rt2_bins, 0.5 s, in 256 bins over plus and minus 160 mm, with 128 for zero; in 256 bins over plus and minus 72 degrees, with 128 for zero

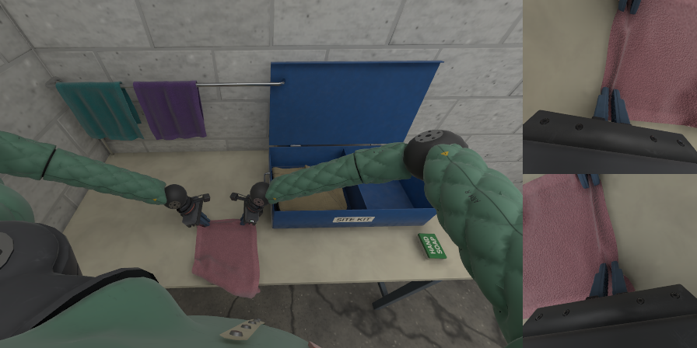R 542 264 18, -15 35 -92, 93 37 -1, 8. L 484 406 19, 14 -35 -93, -93 -37 0, 7. Base. Head 20 49. Camera 135 34 859, 61 22 -76, 34 -94 0

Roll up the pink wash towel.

0 128 128 128 128 127 128 242 128 128 128 128 128 128 246 128 128 128 128 128
